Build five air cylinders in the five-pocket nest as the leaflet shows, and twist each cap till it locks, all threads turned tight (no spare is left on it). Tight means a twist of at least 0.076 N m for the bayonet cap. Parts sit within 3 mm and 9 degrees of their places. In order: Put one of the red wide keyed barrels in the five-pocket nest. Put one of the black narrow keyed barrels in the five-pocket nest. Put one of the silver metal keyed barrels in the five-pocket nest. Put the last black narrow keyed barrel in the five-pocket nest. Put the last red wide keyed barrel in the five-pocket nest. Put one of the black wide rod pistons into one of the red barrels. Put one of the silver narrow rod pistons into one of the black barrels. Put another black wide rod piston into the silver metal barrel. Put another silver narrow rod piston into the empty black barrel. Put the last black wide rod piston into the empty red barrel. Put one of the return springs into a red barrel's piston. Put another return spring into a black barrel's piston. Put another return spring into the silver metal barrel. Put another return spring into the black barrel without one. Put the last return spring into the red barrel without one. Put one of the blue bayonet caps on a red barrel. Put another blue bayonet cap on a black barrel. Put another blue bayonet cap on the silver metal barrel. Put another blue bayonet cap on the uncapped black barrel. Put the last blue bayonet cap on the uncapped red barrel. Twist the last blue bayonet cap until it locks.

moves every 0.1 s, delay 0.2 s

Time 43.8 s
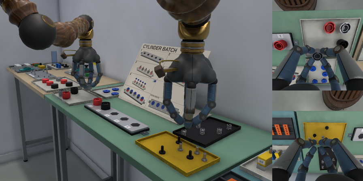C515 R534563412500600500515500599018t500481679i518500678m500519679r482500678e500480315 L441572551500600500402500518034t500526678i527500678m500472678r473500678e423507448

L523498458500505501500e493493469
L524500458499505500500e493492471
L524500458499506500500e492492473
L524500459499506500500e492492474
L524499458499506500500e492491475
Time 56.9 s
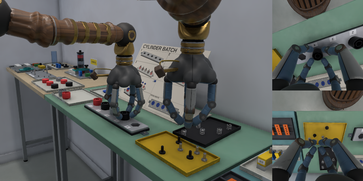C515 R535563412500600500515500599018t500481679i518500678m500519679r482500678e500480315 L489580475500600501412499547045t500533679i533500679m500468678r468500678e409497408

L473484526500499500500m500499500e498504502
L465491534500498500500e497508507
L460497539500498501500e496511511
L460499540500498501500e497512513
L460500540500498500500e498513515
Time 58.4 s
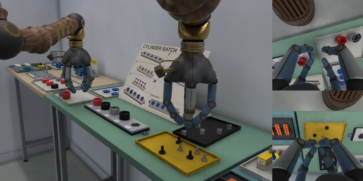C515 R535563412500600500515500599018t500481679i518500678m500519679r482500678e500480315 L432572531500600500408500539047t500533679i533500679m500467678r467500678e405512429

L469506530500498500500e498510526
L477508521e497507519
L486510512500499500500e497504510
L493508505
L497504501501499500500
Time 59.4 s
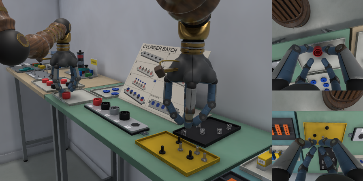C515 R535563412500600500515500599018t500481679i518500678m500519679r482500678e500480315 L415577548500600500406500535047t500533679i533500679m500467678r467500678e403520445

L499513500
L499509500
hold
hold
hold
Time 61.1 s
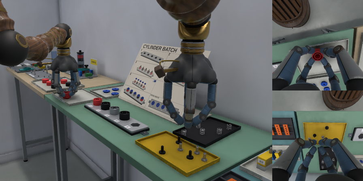C515 R535563412500600500515500599018t500481679i518500678m500519679r482500678e500480315 L415582548500600500406500535034t500526678i526500678m500472678r472501678e402520445

L516471482500495500500
L527479471500493500500
L533488464500491500500
L535495461500491500500e515476465
L536499461499491500500
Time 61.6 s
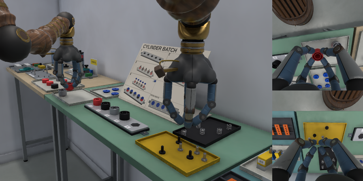C515 R534563412500600500515500599018t500481679i518500678m500519679r482500678e500480315 L423569540500600500404500528034t500526678i526500678m500472678r472500678e407515439

L536500462499491500500
L536500462500491500500
L536499461500492500500
L536499461500492500500e506475473
L536499461500491500500
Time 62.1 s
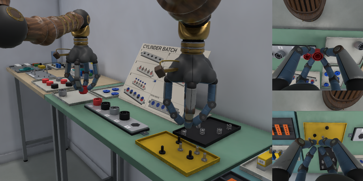C515 R535563412500600500515500599018t500481679i518500678m500519679r482500678e500480315 L443568519500600500401500510034t500526678i526500678m500472678r472500678e412502420

L536500461500491500500
L535500461500491500500
L535499461500491499500e505478482
L536499462500492499500e506478484
L536499462500492499500e506480487
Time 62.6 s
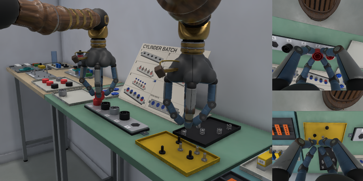C515 R535563412500600500515500599018t500481679i518500678m500519679r482500678e500480315 L464568497499600500400499493034t500526678i526500678m500472678r472500678e414490406

L536499461500491499500
L536499461500491500500
L535500461500491500500
L532503465500491499500e508486497
L526508471499492499500e508489500
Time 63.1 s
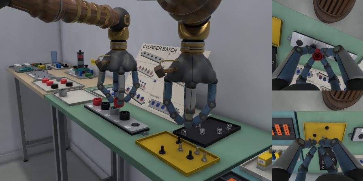C515 R535563412500600500515500599018t500481679i518500678m500519679r482500678e501480315 L485569475499600500403499476034t500526678i526500678m500472678r472500678e417479399

L518510479499493499500
L509511490500494499500
L503508496500496499500
hold
hold
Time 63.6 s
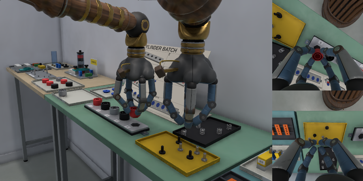C515 R535563412500600500515500599018t500481679i518500678m500519679r482500678e501480315 L499573461499600500408499461034t500526678i526500678m500472678r472500678e420475399

hold
L498509501500501499500
L497517501500502499500
L497515501
L499509500
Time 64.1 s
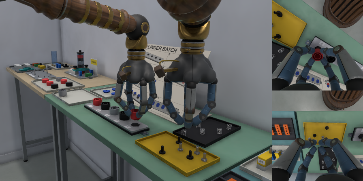C515 R534563412500600500515500599018t500481679i518500678m500519679r482500678e500480315 L499576461500600500408500461034t500526678i526500678m500472678r472500678e419476399

L499506500i484501492m501516492r516500492
L498504500
hold
L499500500
hold
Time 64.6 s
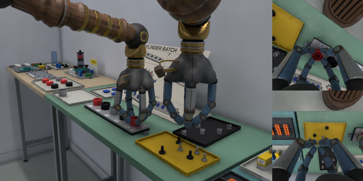C515 R534563412500600500515500599018t500481679i518500678m500519679r482500678e500480315 L499581461500600500408500462034t500526678i526500678m500472678r472500678e419479401

hold
L499499500
hold
hold
hold
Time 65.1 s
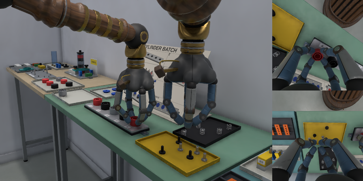C515 R535563412500600500515500599018t500481679i518500678m500519679r482500678e500480315 L499581461500600500408500462034t500526678i526500678m500472678r472500678e419479401

Lt500490495i486500493m500513494r513500494
Lt500496499i494500498m500506498r506500498
L498500500t500501500i501500500m500499500r499500500
Lt500501500i501500500
Lt500502499i502500499m500499499r499500499
Lt500502500i502500500m500498500r498500500
Lt500503500i503500500m500497500r497500500
Lm500497500r497500500
Lt500503500i503500500m500499500r498500500
hold
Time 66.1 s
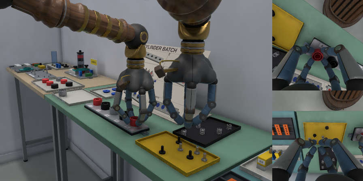C515 R535563412500600500515500599018t500481679i518500678m500519679r482500678e500480315 L499582461500600500408500462041t500530678i529500679m500469678r469500678e419479401

Lt500501500m500501500
R493504502 L499492501
R485510503 L498484501
R476516505 L490479507m500499500
R470521506 L479479515i501500500m500499501r500500501
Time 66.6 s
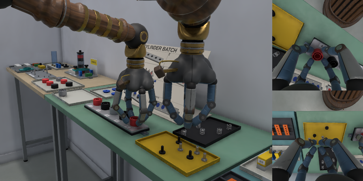C515 R534564413500600500515500599018t500481679i518500678m500519679r482500678e500480315 L499580461500600500408500462045t500532678i532500679m500468678r468500678e419479401

R471522506 L468484523t500501500e495499495
R477520505 L460490529e494503497
R485516503 L457494532e494507500
R492512502 L456497533r499500500e494510503
R496506501 L457498533500501501500m500499500e495511505
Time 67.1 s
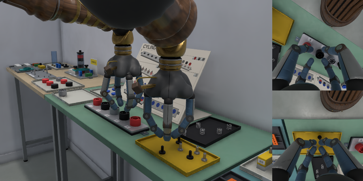C515 R520575415500600500515500599018t500481679i518500678m500519679r482500678e495488316 L486571470501600500408501462046t500533679i533500679m500467679r467500679e415478397

L457497532
R498499500 L456497532
L456497533
L457497533
L457497533
